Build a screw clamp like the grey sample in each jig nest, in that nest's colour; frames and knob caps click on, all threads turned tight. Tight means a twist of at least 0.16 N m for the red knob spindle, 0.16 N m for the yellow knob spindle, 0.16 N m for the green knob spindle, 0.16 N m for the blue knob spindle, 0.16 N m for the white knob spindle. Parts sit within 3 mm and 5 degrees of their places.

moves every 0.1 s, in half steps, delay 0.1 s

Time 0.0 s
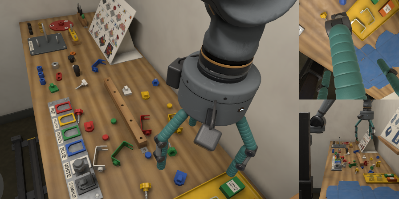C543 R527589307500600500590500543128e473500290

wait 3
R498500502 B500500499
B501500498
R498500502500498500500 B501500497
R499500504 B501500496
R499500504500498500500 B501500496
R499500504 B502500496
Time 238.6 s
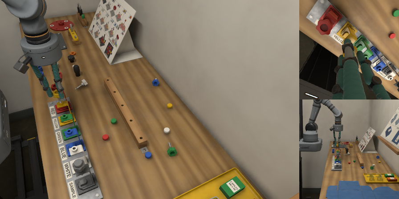C543 R427627390500600500592500539031e381518375

R500500500500542500500
R500502500500580500500
R500502500500604500500
R500502500500614500500
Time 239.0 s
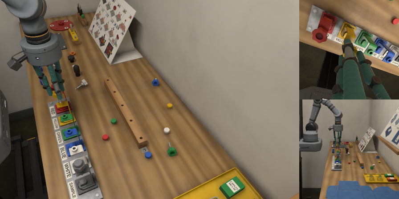C543 R427627389501600500599499489030e381517375

R500502500500618500500
R500502500500620502500
R500502500500620502500
R500502500500620500500
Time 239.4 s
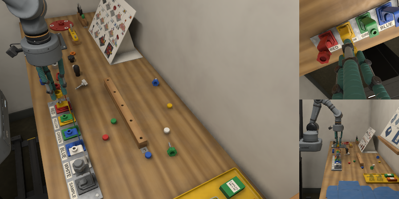C543 R427627389500600500563500422030e382517376

R500502500500618500500
R500502500502618500500
R500502500502618500500
R500502500500620500500
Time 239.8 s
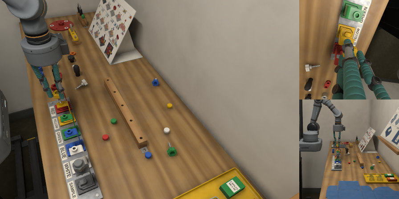C543 R427627389500600500480500402030e382517376

R500502500500620500500
R500502500502620500500e497504496
R500502500502618500500
R500502500500620498500
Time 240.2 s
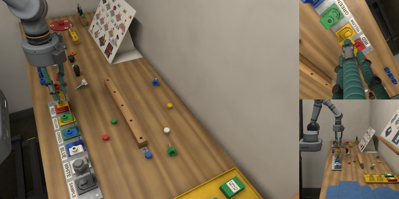C543 R427627389500600500411500453030e382517376

R500502502500620500500
R502502502500620500500
R500502500500618500500
R500502500500616498500
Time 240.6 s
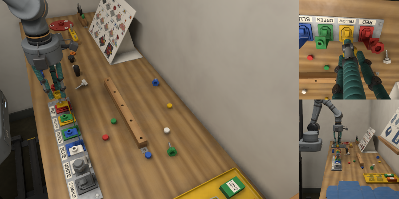C543 R427628389500600500408500540030e383517376

R500502500500612498500
R500502500500598500510
R502500500500562500500
R500500500500526500500
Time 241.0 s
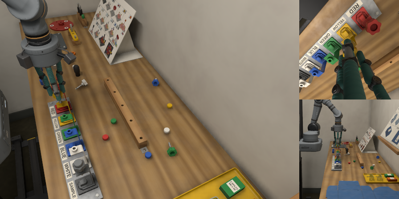C543 R427628389500600500463500593035e383517376

R500500500
hold
hold
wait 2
R500500500500458500500
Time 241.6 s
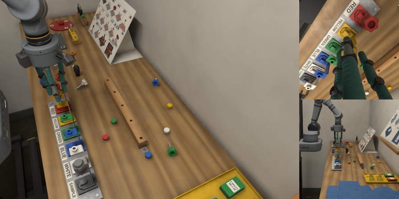C543 R427628389500600500466500594041e383517376

R500500500500414500500
R500500500500392500500
R500500500500384500500e495504497
R500500500500380500500
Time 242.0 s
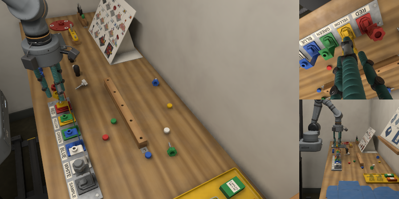C543 R427628389500600500424500565041e383517376

R498500498500380500500
R500500500500380498500
R502500502500380500500
R500500500500380500500
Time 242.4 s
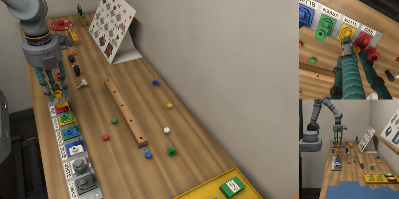C543 R427628389500600500402500481041e382517376

R500500500500380500500
R500500500500380500500
R500500500500380500500
R500500500500380500500
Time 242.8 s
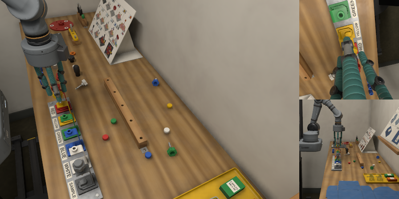C543 R427628389500600500454500411041e382517376

R500500500500382500500e497506496
R500500500498380500500
R498500498498378500500
R500500500500380500500
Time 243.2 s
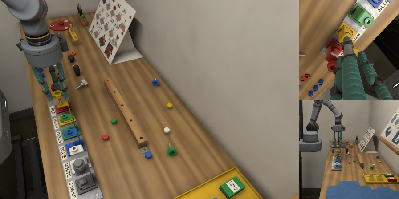C543 R427628389500600500540500409041e382518376

R502500500500382500500
R500500500500380500500
R500500500500380500500
R500500500498386500500
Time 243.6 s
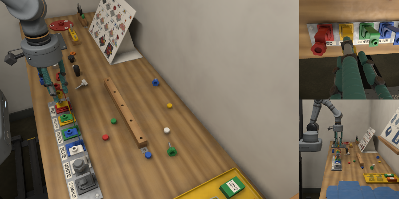C543 R427628389500600500599500485041e382517376

R500500500498402500487
R500500500500440500500
R500500500500478500500
hold
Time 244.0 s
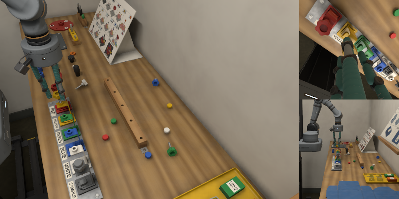C543 R427628389500600500591500541036e382517376

hold
hold
R500500500500508500494
R500500500500542500500
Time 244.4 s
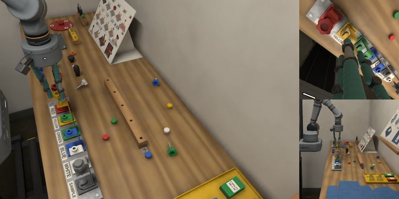C543 R427628389500600500591500542031e382517376

R500502500500582500500
R500502500500606500500
R500502500500614500500e499504496
R500502500500620500500
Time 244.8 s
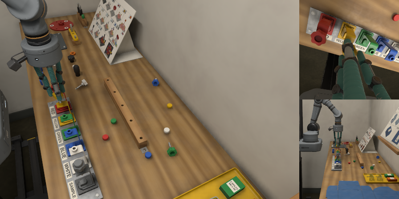C543 R427628389500600500598500481031e382518376

R500502500502620500500
R500502500502620500500
R502502500500620500500
R500502500500620500500
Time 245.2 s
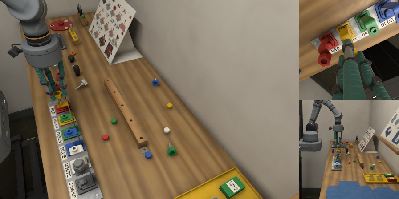C543 R427628389500600500557500418031e382518376

R500502500500620500500
R500502500500620500500
R500502500500620500500
R500502500500620498500
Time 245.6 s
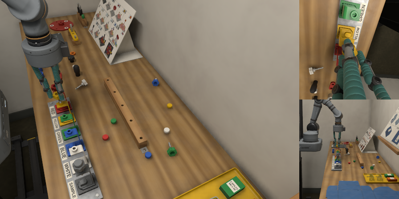C543 R427628389500600500461500408031e383517376

R500502500500620498500
R500502500500620500500
R502502500500620500500
R500502500500620500500
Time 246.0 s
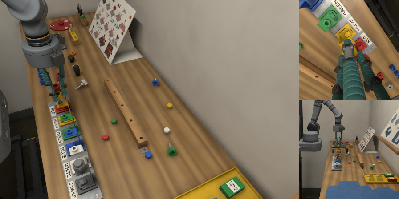C543 R427629389500600500404500473031e383517376

R500502500500620498500e495504497
R500502500500620498500
R500502500500620498500
R502502500500612500500
